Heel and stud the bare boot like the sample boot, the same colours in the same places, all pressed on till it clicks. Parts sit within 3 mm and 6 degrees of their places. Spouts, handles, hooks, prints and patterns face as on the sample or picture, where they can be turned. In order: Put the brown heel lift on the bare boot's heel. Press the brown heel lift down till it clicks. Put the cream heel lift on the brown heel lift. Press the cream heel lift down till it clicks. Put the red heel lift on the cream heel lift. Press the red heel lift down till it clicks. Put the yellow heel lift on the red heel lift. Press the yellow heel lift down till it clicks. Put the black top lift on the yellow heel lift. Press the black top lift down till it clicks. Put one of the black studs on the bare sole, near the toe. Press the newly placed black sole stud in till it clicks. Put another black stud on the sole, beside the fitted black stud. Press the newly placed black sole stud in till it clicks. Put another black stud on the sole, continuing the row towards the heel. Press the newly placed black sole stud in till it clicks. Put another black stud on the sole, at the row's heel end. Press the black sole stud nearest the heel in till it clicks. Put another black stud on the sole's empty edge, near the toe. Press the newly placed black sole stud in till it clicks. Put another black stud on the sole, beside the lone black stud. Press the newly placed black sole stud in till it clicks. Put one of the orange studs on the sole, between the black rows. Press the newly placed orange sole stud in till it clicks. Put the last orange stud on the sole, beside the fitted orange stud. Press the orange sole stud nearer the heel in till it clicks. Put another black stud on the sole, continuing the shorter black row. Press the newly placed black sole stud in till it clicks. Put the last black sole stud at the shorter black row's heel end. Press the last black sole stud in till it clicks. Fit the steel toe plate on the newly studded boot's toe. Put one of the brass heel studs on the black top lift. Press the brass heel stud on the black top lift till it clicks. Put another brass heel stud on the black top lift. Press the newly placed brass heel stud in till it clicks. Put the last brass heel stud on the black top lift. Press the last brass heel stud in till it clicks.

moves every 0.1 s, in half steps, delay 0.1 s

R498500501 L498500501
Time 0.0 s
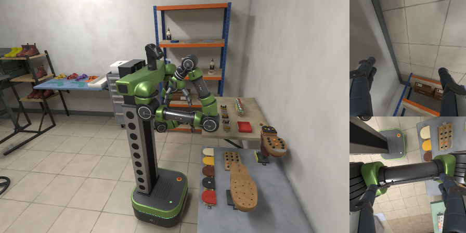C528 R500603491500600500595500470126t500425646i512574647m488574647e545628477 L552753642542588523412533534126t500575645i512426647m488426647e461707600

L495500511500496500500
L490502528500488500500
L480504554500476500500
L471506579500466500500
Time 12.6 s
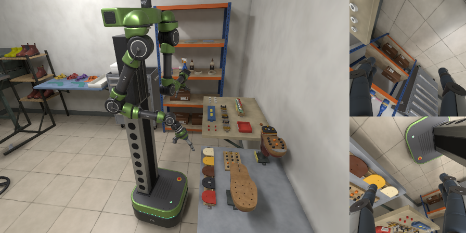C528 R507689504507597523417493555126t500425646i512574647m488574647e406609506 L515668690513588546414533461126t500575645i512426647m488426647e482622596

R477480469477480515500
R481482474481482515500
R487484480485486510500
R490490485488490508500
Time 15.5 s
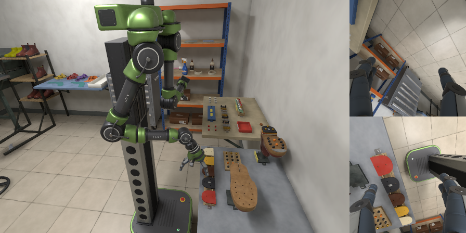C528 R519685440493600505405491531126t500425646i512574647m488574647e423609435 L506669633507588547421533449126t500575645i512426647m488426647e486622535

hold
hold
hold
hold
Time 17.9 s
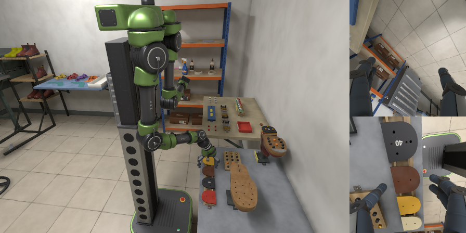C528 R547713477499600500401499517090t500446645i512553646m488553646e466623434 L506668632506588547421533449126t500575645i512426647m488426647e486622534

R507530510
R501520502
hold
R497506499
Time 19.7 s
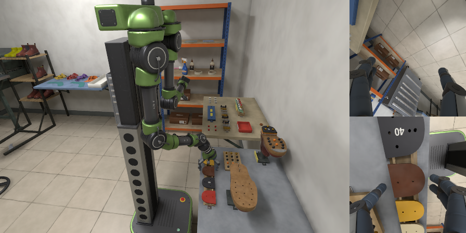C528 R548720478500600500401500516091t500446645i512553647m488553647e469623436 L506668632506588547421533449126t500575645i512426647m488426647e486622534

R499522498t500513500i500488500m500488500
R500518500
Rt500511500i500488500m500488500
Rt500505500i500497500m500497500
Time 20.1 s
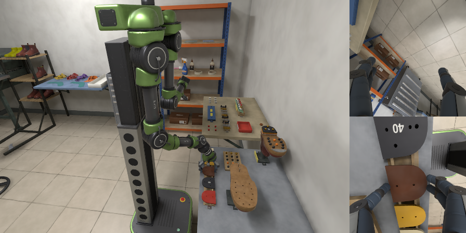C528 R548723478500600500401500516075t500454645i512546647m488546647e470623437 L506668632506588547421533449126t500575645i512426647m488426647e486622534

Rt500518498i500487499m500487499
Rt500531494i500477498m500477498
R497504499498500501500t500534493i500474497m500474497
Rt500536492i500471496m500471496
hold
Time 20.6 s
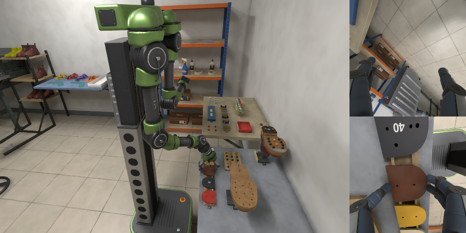C528 R548723479501600500401501516071t500457644i512546646m488546646e471623437 L506668632506588548421533449126t500575645i512426647m488426647e486622534

Rt500533492i500470495m500470495
Rt500530492i500474495m500474495
Rt500528493i500476496m500476496
Rt500527494i500477497m500477497
Rt500526494i500478497m500478497
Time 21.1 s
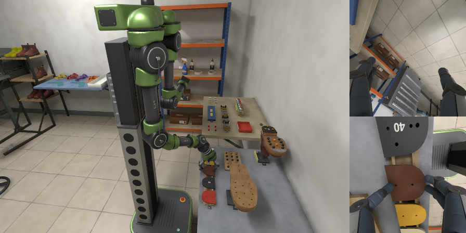C528 R548723479501600500401502516064t500461644i512542646m488542646e471623437 L506668632506588547421533449126t500575645i512426647m488426647e486622534

R499500498500500500500t500525495i500479497m500479497
hold
hold
hold
hold
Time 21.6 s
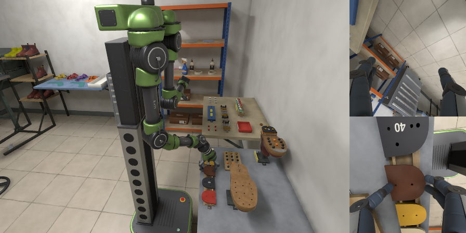C528 R548722479502600500401502516064t500461644i512542646m488542646e470623437 L506668632506588548421533449126t500575645i512426647m488426647e486622534

R497500499500500500500
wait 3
Rt500521496i500484498m500484498
Rt500508499i500494500m500494500
Rt500499500i500501500m500501500
Rt500498500i500502500m500502500
Rt500497500i500503500m500503500
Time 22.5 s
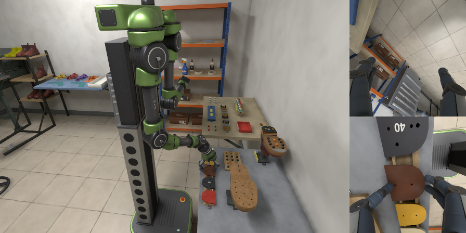C528 R548722479502600499401502516066t500459644i512543646m488543646e470623437 L506668632506588547421533449126t500575645i512426647m488426647e486622534

Rt500495500i500504500m500504500
Rt500487500i500511500m500511500
Rt500486501i500509500m500509500
R500498500t500490501
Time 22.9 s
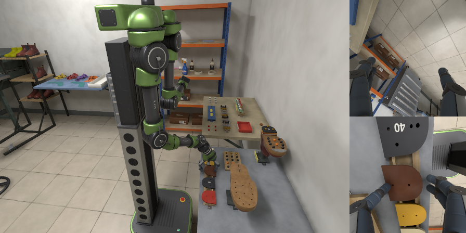C528 R548722479502600499401502516085t500449645i512551647m488551647e470623437 L506668632506588547421533449126t500575645i512426647m488426647e486622534

Rt500496501
hold
hold
R499500498
R496506497501500502500
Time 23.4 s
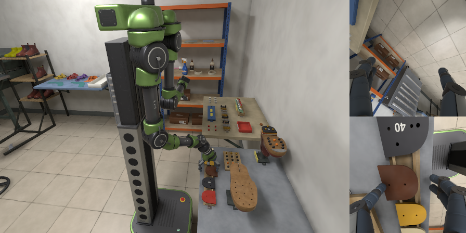C528 R548722479502600499401502516091t500445646i512553646m488553646e470623437 L506668632506588547421533449126t500575645i512426647m488426647e486622534

R494510496502500504500
R494510496
hold
hold
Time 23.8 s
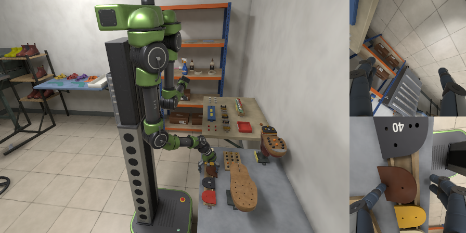C528 R548724478500600500401500516091t500445646i512553646m488553646e471623437 L506668632506588547421533449126t500575645i512426647m488426647e486622534

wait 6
R497486499
R497472499
R497464499
R497468499
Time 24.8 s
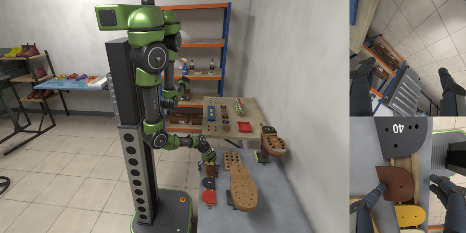C528 R548721478500600500401500516091t500445646i512553646m488553646e469623436 L506668632506588547421533449126t500575645i512426647m488426647e486622534

R499478498
hold
hold
hold
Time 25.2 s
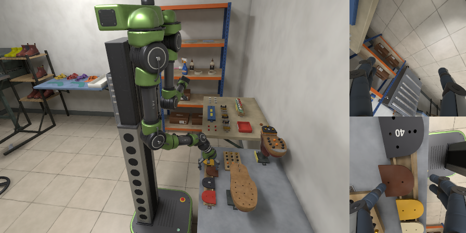C528 R548718478500600500401500516091t500445646i512553646m488553646e468623435 L506668632506588548421533449126t500575645i512426647m488426647e486622534

hold
hold
hold
R503490501
R511480499
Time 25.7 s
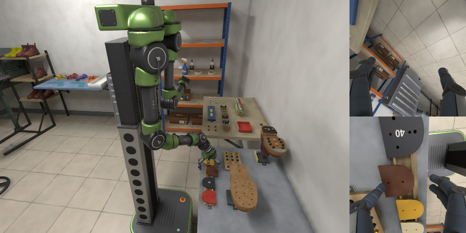C528 R548718478500600500401500516091t500445646i512553646m488553646e468623435 L506668632506588548421533449126t500575645i512426647m488426647e486622534

R525472497500502500500
R536474496
R534494497500504500500
R521514499
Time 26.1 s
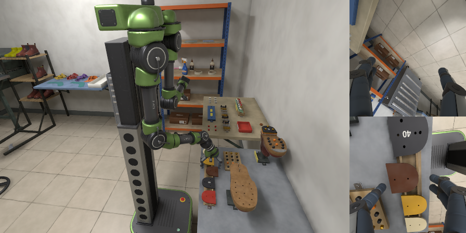C528 R552714478500600500401500517091t500445646i512553646m488553646e469623436 L506668632506588548421533449126t500575645i512426647m488426647e486622534

R510524498
R502522499
hold
hold
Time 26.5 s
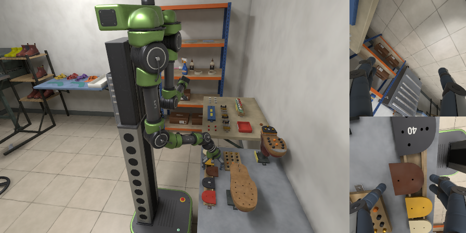C528 R554718478500600500402500518091t500445646i512553646m488553646e472623438 L506668632506588547421533449126t500575645i512426647m488426647e486622534

hold
hold
R499508498
R499516498
R499524498
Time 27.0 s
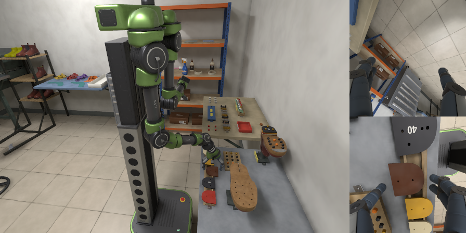C528 R554719478500600500402500518091t500445646i512553646m488553646e473623439 L506668632506588547421533449126t500575645i512426647m488426647e486622534

R499526498t500504500i500495500m500495500
R499524498t500511500i500488500m500487500
R500518500t500511500i500488500
Rt500511500i500489500m500489500
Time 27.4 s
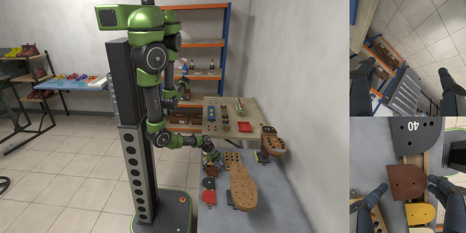C528 R554723478500600500402500518076t500452646i512545646m488545646e474623440 L506668632506588547421533449126t500575645i512426647m488426647e486622534

Rt500500499i500499500m500499500
Rt500512499i500490500m500489500
Rt500526496i500480498m500479498
Rt500535493i500472496m500472496
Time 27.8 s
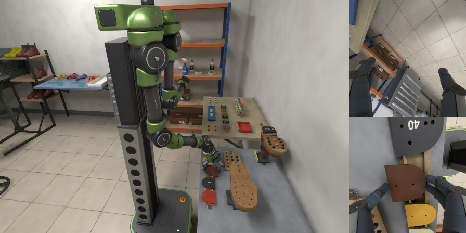C528 R554723478500600500402500518073t500454645i512545646m488544646e475623440 L506668632506588548421533449126t500575645i512426647m488426647e486622534

R497504499t500531494i500474496m500474496
Rt500526494i500475496m500474496
Rt500527494i500474496m500474496
Rt500525494i500476496m500476496
Rt500524495i500477497m500477497
Rt500522495i500478497m500478497
Rt500522496i500479497
Rt500521496m500479497
R495504498i500480497
R491504500
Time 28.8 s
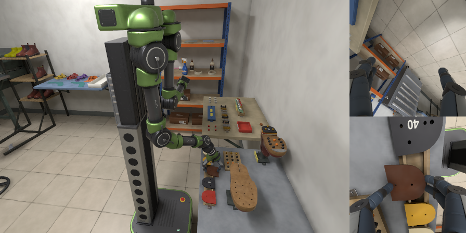C528 R554723478500600500402500518064t500461645i512541646m488542646e475623440 L506668632506588547421533449126t500575645i512426647m488426647e486622534

R487502500t500520496
R480500500i500481498m500481498
R476500500i500483498
R474498501
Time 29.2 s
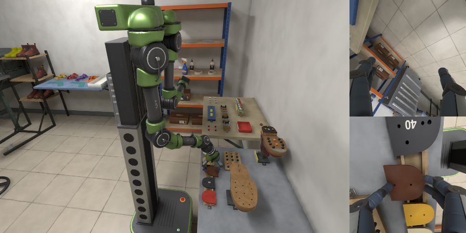C528 R552723478500600500402500518064t500459645i512539646m488539646e473623439 L506668632506588547421533449126t500575645i512426647m488426647e486622534

R474498501
R477498502i500484498m500484498
R480496500
R485498501
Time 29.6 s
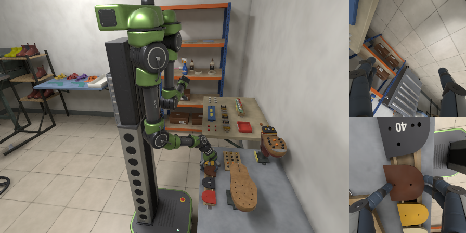C528 R549722479500600500402500518064t500459645i512539646m488539646e471623437 L506668632506588548421533449126t500575645i512426647m488426647e486622534

hold
hold
hold
R496500500497500495500
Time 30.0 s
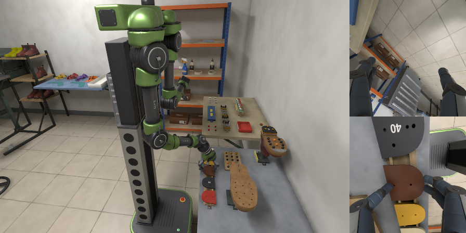C528 R547722479500600500402500518064t500459645i512539646m488539646e470623437 L506668632506588548421533449126t500575645i512426647m488426647e486622534

R494502501498500490500
R491504500497500484500
R494504501499500483500t500516498i500487499m500487499
R494502501498500487500t500505500i500496500m500496500
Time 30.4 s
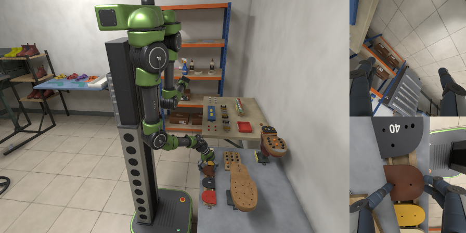C528 R546723479507600498402507518064t500459645i512540646m488540646e469623436 L506668632506588547421533449126t500575645i512426647m488426647e486622534

Rt500499500i500501500m500501500
R497500499t500498500i500502500m500502500
Rt500497500i500504500m500504500
Rt500496500i500505500m500505500
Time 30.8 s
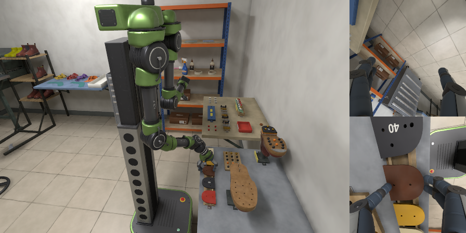C528 R546723479510599498402510518067t500457645i512541646m488541646e468623435 L506668632506588548421533449126t500575645i512426647m488426647e486622534

Rt500487500i500512500m500512500
Rt500485500
Rt500486500
Rt500496500
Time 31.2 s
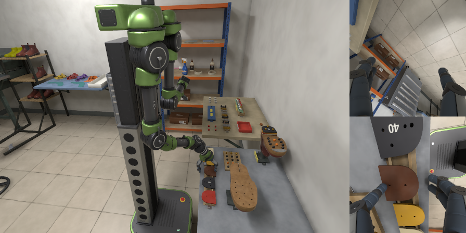C528 R546723479510599498402510518092t500443645i512552646m488552646e468623435 L506668632506588547421533449126t500575645i512426647m488426647e486622534

Rt500502500
hold
Rt500503500
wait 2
R499500498501500502500
R500498500502500504500
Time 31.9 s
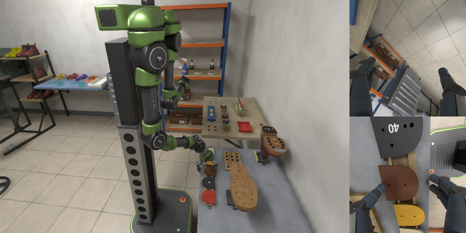C528 R546723479510599498402510518091t500445645i512553646m488553646e468623435 L506668632506588548421533449126t500575645i512426647m488426647e486622534

R502496499502500508500
R502496499501500511500
R502496499502500513500
R502496499502500514500
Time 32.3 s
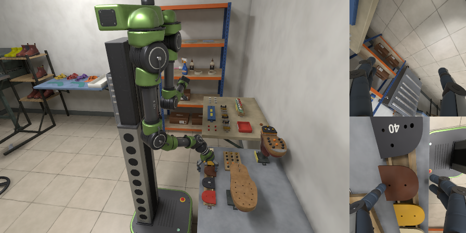C528 R546723479504600499402505518091t500445645i512553646m488553646e469623436 L506668632506588548421533449126t500575645i512426647m488426647e486622534

hold
hold
hold
hold
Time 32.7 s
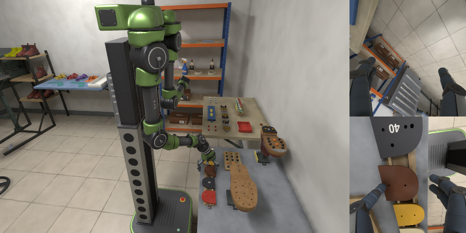C528 R547722479500600500402500518091t500445645i512553646m488553646e470623437 L506668632506588547421533449126t500575645i512426647m488426647e486622534

hold
R499496498
R499492498
R499490498
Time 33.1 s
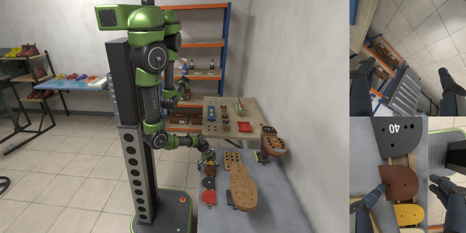C528 R547722479500600500402500518091t500445645i512553646m488553646e470623437 L506668632506588547421533449126t500575645i512426647m488426647e486622534

R499490498
R504492498
R508494498500502500500
R516496497
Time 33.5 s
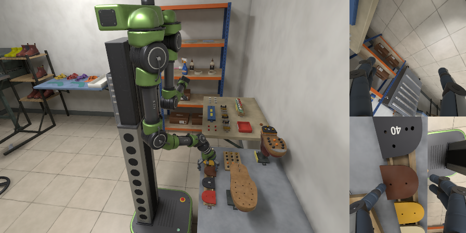C528 R547721479500600500402500518091t500445645i512553646m488553646e469623436 L506668632506588548421533449126t500575645i512426647m488426647e486622534

R522498496
R520500495
R514500496
hold
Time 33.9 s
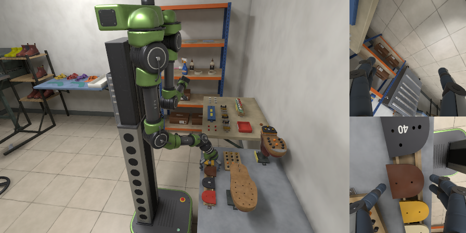C528 R551720478500600500402500519091t500445645i512553646m488553646e471623438 L506668632506588547421533449126t500575645i512426647m488426647e486622534

hold
hold
hold
R500500500
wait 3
R498506501500502500500
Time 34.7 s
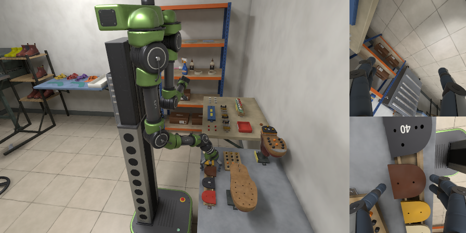C528 R551720478500600500402500519091t500445645i512553646m488553646e472623438 L506668632506588547421533449126t500575645i512426647m488426647e486622534

R498514501
R498518501
R498518501
hold
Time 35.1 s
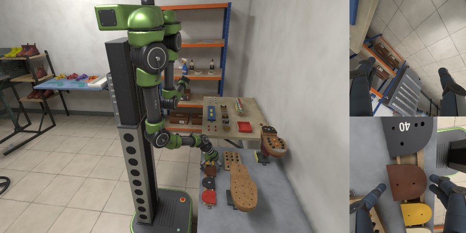C528 R551723479500600500402500520091t500445645i512553646m488553646e473623439 L506668632506588547421533449126t500575645i512426647m488426647e486622534

hold
hold
R499500498t500506500i500495500m500495500
Rt500513500i500487500m500487500
R499502498t500513500i500487500
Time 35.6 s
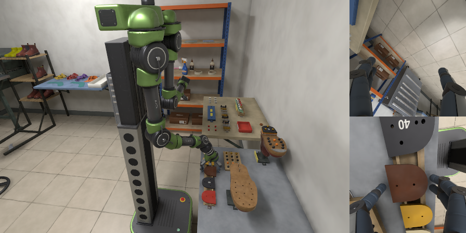C528 R551724479500600500402500520086t500447645i512551646m488551646e474623439 L506668632506588547421533449126t500575645i512426647m488426647e486622534

Rt500502500i500499500m500499500
Rt500510500i500494500m500494500
Rt500523497i500483499m500484499
Rt500535493i500473497m500473497
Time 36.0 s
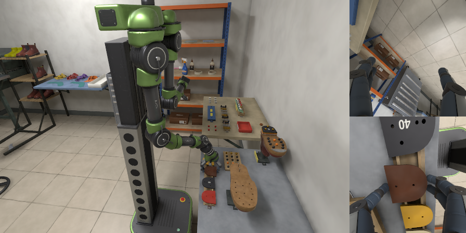C528 R551724479500600500402500520075t500454645i512546646m488546646e474623440 L506668632506588547421533449126t500575645i512426647m488426647e486622534

Ri500473496m500473496
Rt500535492i500470495m500470495
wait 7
R497482499502506499500
R499464498502512499500
R506442493503524496500
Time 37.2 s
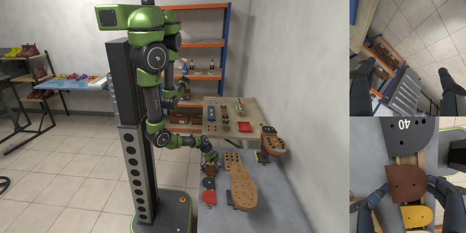C528 R551723478500600500402500521073t500455645i512546646m488545646e473623439 L506668632506588547421533449126t500575645i512426647m488426647e486622534

R511428486503536496500
R517420479503544496500
R520418477503546496500
R521420474501548497500
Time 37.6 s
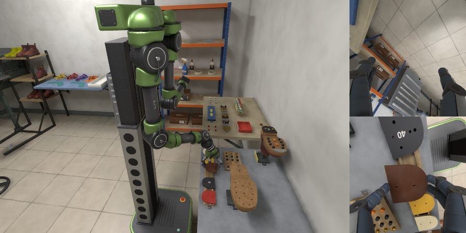C528 R553711476502600502408501540073t500455645i512546646m488545646e470623437 L506668632506588548421533449126t500575645i512426647m488426647e486622534

R522420476501548497500
R524420475503548496500
R524420475502548495500
R523420474502548495500
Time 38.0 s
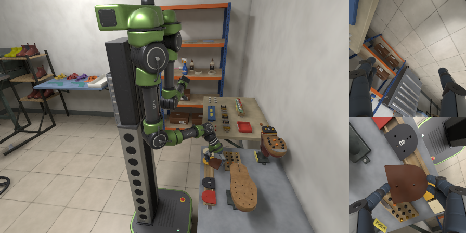C528 R557698472504600502423502563073t500455645i512546646m488545646e470623437 L506668632506588548421533449126t500575645i512426647m488426647e486622534

R523420474501548497500
R521420474501546497500
R523420474503546496500
R523420474503546496500
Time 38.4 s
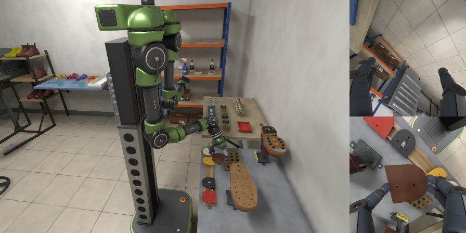C528 R561685468507600502443503582073t500455645i512546646m488545646e473623439 L506668632506588548421533449126t500575645i512426647m488426647e486622534

R525422473503548496500
R527424469501548497500
R531426468501548497500
R536430463503548496500
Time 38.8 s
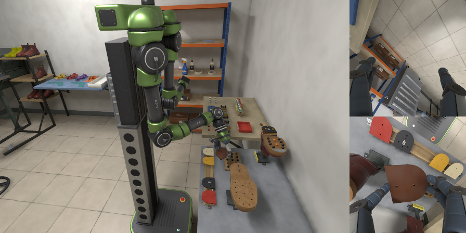C528 R566672464510600501467502594073t500455645i512546646m488545646e478623442 L506668632506588548421533449126t500575645i512426647m488426647e486622534

R538436460503548496500
R546452452502548495500
R549466446500546496500
R548482446501542497500
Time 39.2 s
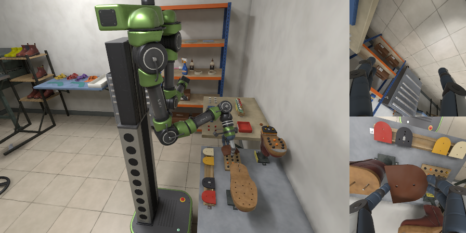C528 R573662457512599500494501600073t500456645i512546646m488545646e487622444 L506668632506588547421533449126t500575645i512426647m488426647e486622534

R544494453501536497500
R534502464501526497500
R521506474501518497500
R509506487
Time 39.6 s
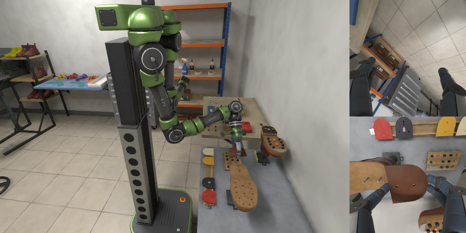C528 R580661449513599498514500599073t500456645i512546646m488545646e494621445 L506668632506588547421533449126t500575645i512426647m488426647e486622534

hold
R499502498
hold
hold
